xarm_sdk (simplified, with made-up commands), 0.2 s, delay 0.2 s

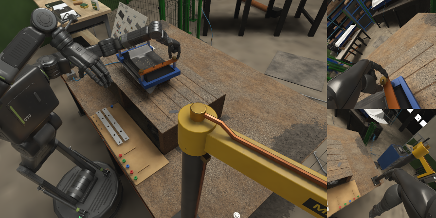R 432 71 638, -1 0 -100, 100 0 -1, 96, tips 15 -12 123, 21 106 124, 4 106 125, -13 107 122, -28 104 102. L 545 633 394, -1 0 -100, -58 -81 0, 4, tips -1 -34 124, 31 -61 127, 7 -45 76, -9 -41 68, -21 -40 61. Base. Camera 885 -399 1090, -27 63 -73, 94 33 -5
right.set_servo_cartesian([431.5, 70.8, 638.5, -179.7, 0.2, 90.0])
right.set_gripper_position(850)
right.move_thumb(14.9, -12.0, 123.1)
right.move_index(21.1, 105.6, 124.2)
right.move_middle(3.9, 106.3, 125.3)
right.move_ring(-12.6, 106.7, 121.6)
right.move_little(-28.2, 104.3, 102.2)
left.set_servo_cartesian([545.3, 632.9, 394.2, 179.7, 0.5, -35.7])
left.set_gripper_position(40)
left.move_thumb(-1.5, -33.6, 124.4)
left.move_index(31.1, -61.0, 126.6)
left.move_middle(6.8, -45.1, 75.7)
left.move_ring(-9.4, -40.8, 67.5)
left.move_little(-21.1, -39.8, 61.0)
base.move(0.0, 0.0, 0.0)

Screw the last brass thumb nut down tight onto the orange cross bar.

right.set_servo_cartesian([431.5, 71.0, 638.5, -179.7, 0.2, 90.0])
left.set_servo_cartesian([545.1, 633.1, 394.2, 179.8, 0.5, -35.7])
left.set_gripper_position(166)
left.move_thumb(15.9, -23.7, 123.6)
left.move_index(13.8, -70.3, 125.7)
left.move_middle(6.8, -45.1, 74.9)
left.move_ring(-9.4, -40.9, 66.8)
left.move_little(-20.9, -39.8, 61.1)
base.move(0.0, -0.2, 0.0)
